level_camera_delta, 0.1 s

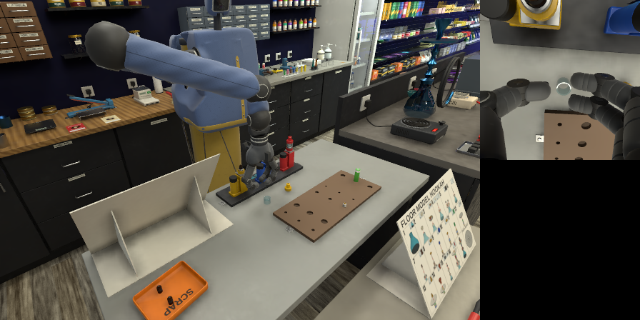R 47 566 834, 0 100 0, 77 0 64, 22, tips 0 -23 159, 15 21 160, -15 22 160. Base. Camera 640, -3 48 88, 100 5 0

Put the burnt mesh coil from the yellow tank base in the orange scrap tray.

R473465519500500501498t500501499i500498500m500499500 B500500500
